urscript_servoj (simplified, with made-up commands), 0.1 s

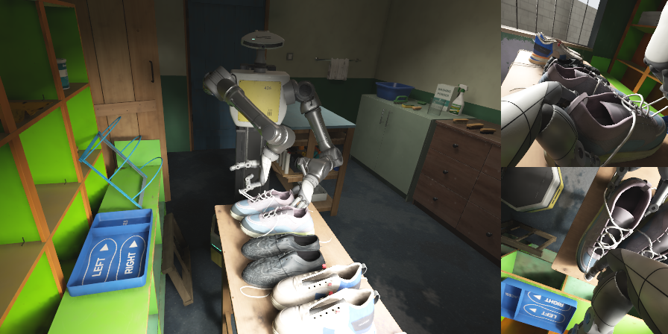R joints 104 17 -118 52 -73 87 141, 658 -107 363, -1 -93 -37, 8 37 -93, 59, tips 10 0 134, 17 102 136, 7 47 80, -11 43 71. L joints 20 28 -30 108 34 -48 64, 647 78 237, 7 -77 -63, -100 -7 -2, 66, tips 12 -7 134, 28 -89 135, 9 -90 135, -10 -93 131. Torso joints 685. Base. Camera 1611 -123 869, -90 6 -43, 4 100 5
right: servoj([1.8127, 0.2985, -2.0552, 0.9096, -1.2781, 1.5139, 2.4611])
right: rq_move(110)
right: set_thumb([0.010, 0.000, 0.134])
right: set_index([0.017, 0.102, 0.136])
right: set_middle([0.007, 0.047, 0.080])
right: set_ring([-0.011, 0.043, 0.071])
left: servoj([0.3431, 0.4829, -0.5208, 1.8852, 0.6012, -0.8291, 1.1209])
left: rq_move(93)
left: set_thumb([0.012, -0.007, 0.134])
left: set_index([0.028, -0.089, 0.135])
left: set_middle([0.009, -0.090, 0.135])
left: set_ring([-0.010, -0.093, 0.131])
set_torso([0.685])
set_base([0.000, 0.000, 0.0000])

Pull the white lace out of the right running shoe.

right: servoj([1.8128, 0.3097, -2.0521, 0.9073, -1.2744, 1.5171, 2.4446])
right: rq_move(114)
right: set_index([0.016, 0.099, 0.136])
right: set_middle([0.007, 0.048, 0.080])
left: servoj([0.3335, 0.4872, -0.5275, 1.8566, 0.6139, -0.8152, 1.1007])
left: rq_move(129)
left: set_thumb([0.017, -0.057, 0.122])
left: set_index([0.023, -0.059, 0.129])
left: set_middle([0.006, -0.071, 0.131])
left: set_ring([-0.011, -0.086, 0.131])
set_torso([0.683])
